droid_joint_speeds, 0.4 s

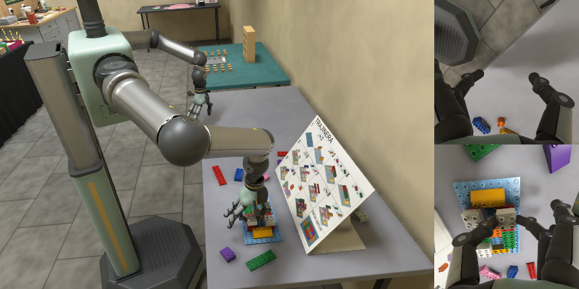R joints 90 82 -118 108 -65 -7 -47, 363 -476 813, -4 1 -100, -94 33 4, 25, tips 0 -22 144, 23 77 145, 0 21 146, -23 84 143. L joints 78 49 -99 104 -74 -12 -13, 475 259 820, 0 1 -100, 92 39 0, 76, tips 0 48 145, 23 -102 129, 0 -46 146, -23 -101 131. Torso joints 754. Base. Camera 38 -1030 1558, 30 77 -57, 91 -40 -6

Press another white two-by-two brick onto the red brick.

[-0.01, -0.01, 0.00, -0.01, 0.02, 0.00, 0.01, 0.92, 0.000, 0.000, 0.000, 0.000, 0.000, 0.000, 0.000, 0.000, 0.000, 0.000, 0.000, 0.000, 0.00, 0.00, 0.00, 0.00, 0.00, 0.00, 0.00, 0.40, 0.000, 0.000, 0.000, 0.000, 0.000, 0.000, 0.000, 0.000, 0.000, 0.000, 0.000, 0.000, 0.000, 0.000, 0.000, 0.000]
